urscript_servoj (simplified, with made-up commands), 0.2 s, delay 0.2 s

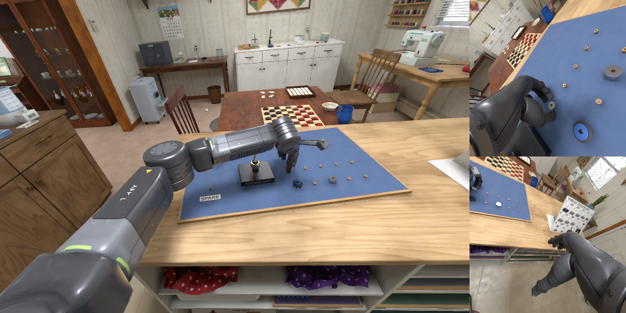R joints 9 130 28 120 111 -62 47, 429 -264 299, 0 0 -100, 100 0 0, 96, tips 15 -12 123, 21 106 124, 4 106 125, -13 107 122, -28 104 102. L joints 92 30 -84 72 53 -67 55, 701 182 35, 0 0 -100, -99 -12 0, 25, tips 15 -26 124, 24 -67 125, 6 -67 125, -10 -40 66, -22 -39 59. Torso joints 191. Base. Head 31 29. Camera 160 53 492, 66 46 -60, 52 -85 -8
right: servoj([0.1534, 2.2625, 0.4906, 2.0922, 1.9422, -1.0815, 0.8153])
right: rq_move(0)
right: set_thumb([0.015, -0.012, 0.123])
right: set_index([0.021, 0.106, 0.124])
right: set_middle([0.004, 0.106, 0.125])
right: set_ring([-0.013, 0.107, 0.122])
right: set_little([-0.028, 0.104, 0.102])
left: servoj([1.6062, 0.5185, -1.4625, 1.2599, 0.9321, -1.1760, 0.9577])
left: rq_move(187)
left: set_thumb([0.015, -0.026, 0.124])
left: set_index([0.024, -0.067, 0.125])
left: set_middle([0.006, -0.067, 0.125])
left: set_ring([-0.010, -0.040, 0.066])
left: set_little([-0.022, -0.039, 0.059])
set_torso([0.191])
set_base([0.000, 0.000, 0.0000])
set_head([0.5497, 0.4999])

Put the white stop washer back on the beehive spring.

left: servoj([1.5904, 0.5187, -1.4647, 1.2577, 0.9199, -1.1630, 0.9636])
left: rq_move(214)
left: set_thumb([0.015, -0.035, 0.123])
left: set_index([0.023, -0.062, 0.124])
left: set_middle([0.006, -0.062, 0.124])
left: set_ring([-0.010, -0.041, 0.064])
left: set_little([-0.021, -0.039, 0.059])
set_base([0.000, 0.000, -0.0002])
